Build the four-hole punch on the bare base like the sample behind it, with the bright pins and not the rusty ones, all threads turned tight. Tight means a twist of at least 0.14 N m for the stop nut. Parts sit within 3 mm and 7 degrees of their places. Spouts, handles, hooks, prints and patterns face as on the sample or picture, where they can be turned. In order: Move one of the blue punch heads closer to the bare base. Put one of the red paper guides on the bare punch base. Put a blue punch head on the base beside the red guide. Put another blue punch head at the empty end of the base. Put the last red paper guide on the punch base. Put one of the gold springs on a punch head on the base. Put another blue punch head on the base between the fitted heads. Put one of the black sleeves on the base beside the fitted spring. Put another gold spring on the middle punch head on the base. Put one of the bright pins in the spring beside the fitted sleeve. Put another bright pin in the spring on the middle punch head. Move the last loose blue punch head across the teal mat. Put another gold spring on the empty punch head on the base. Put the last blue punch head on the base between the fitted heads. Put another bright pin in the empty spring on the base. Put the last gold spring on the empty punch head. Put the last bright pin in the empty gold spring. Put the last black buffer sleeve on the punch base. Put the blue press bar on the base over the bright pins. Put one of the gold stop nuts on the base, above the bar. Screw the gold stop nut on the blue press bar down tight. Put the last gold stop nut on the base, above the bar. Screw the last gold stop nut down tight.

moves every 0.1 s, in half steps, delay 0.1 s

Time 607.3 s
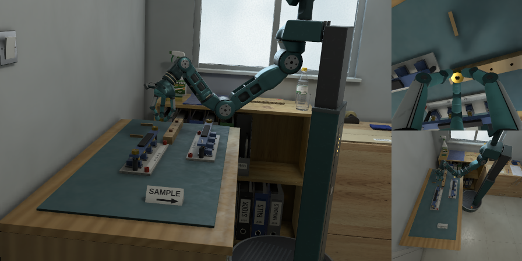C515 R469606685489599495580512559022t500482653i517510652m483510652e534599702

R568482423498480506500
R569484421498480506500
R568486423500478506500
R566492429500478506500i496497499m504498498
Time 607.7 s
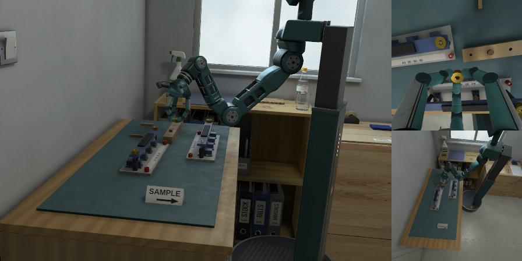C515 R483603668484598493569516571022t500482653i517510652m483510652e540604693

R557494438500482506500
R542496452499486504500
R525498472499492502500
R512500489500496500500i495496498
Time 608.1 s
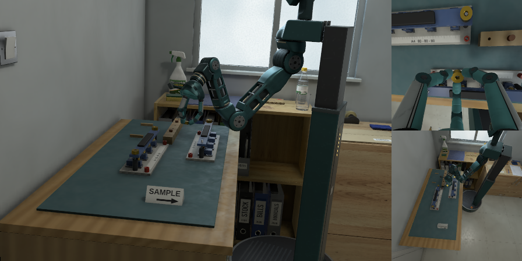C515 R493602657481598491561519577022t500482653i518510653m483510652e544606688

hold
R500500500
hold
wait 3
R500500500e506498502
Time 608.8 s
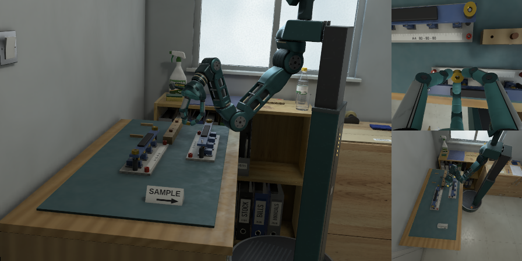C515 R493602657481598491560518578022t500482653i517510653m483510652e545606687

Re510496503
Re513494504
Re513494506
Re515492507
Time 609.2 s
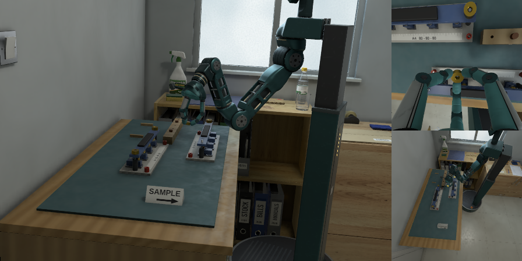C515 R493602657481598491560519578022t500482653i517510653m483510652e547605688

Re518490508
R500502500e520488509
Ri496496497e522486509
Ri496496497e522484509
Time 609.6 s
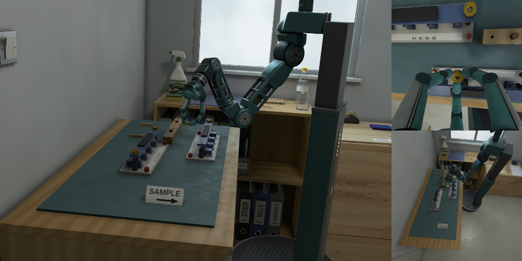C515 R493602657482598491560518578022t500482653i517510653m483510652e551602690

Ri496496498e524480510
Ri496496498e526480510
Re526478510
Ri495496498m503499498e526476510
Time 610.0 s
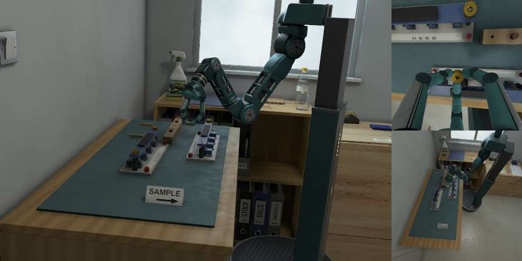C515 R493602657482598491560518578022t500482653i518510653m483510652e556598692

Ri495496498m503499498e526474510
Ri496496498e526474510
Ri496496498e524472510
Ri496496498e524472510
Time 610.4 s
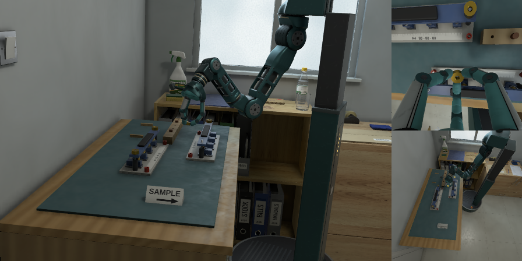C515 R493602657482598491560518578022t500482653i517510653m483510652e561592694

Ri496496498e522470509
Ri496496498e522470509
Ri496496498e520468509
Ri496496498e520468509
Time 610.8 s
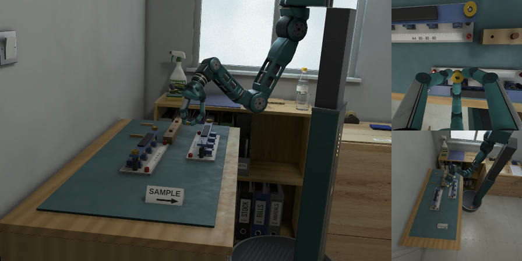C515 R493602657482598491560518578022t500482653i517510653m483510652e566585696

Ri496496498e520468509
Ri496496498e518466508
Ri496496498m503499499e518466508
R500498500i496496498m503499499e517464507
